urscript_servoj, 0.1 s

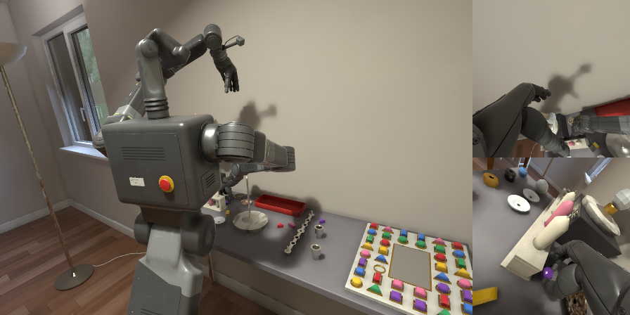R joints 65 16 -96 72 83 -35 -21, 473 48 18, 1 0 -100, 28 96 0, 21, tips 15 28 124, 24 65 125, 6 64 125, -10 40 66, -21 39 59. L joints 128 3 -77 75 88 -103 72, 420 -65 591, 0 0 -100, -100 0 0, 96, tips 15 12 123, 21 -106 124, 4 -106 125, -13 -107 122, -28 -104 102. Torso joints 376. Base. Camera -577 -461 608, 89 36 -29, 35 -93 -9
servoj([1.1319, 0.2822, -1.6734, 1.2601, 1.4458, -0.6113, -0.3724]) # right
rq_move(200) # right
set_thumb([0.015, 0.028, 0.124]) # right
set_index([0.024, 0.065, 0.125]) # right
set_middle([0.006, 0.064, 0.125]) # right
set_ring([-0.010, 0.040, 0.066]) # right
set_little([-0.021, 0.039, 0.059]) # right
servoj([2.2416, 0.0605, -1.3364, 1.3107, 1.5310, -1.8052, 1.2487]) # left
rq_move(0) # left
set_thumb([0.015, 0.012, 0.123]) # left
set_index([0.021, -0.106, 0.124]) # left
set_middle([0.004, -0.106, 0.125]) # left
set_ring([-0.013, -0.107, 0.122]) # left
set_little([-0.028, -0.104, 0.102]) # left
set_torso([0.376])
set_base([0.000, 0.000, 0.0000])

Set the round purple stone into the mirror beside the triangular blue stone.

servoj([1.1604, 0.3220, -1.6585, 1.3131, 1.4612, -0.6432, -0.3742]) # right
rq_move(243) # right
set_thumb([0.016, 0.037, 0.122]) # right
set_index([0.023, 0.061, 0.124]) # right
set_middle([0.006, 0.060, 0.123]) # right
set_ring([-0.010, 0.040, 0.063]) # right
set_little([-0.020, 0.039, 0.056]) # right
set_base([0.000, 0.000, 0.0004])
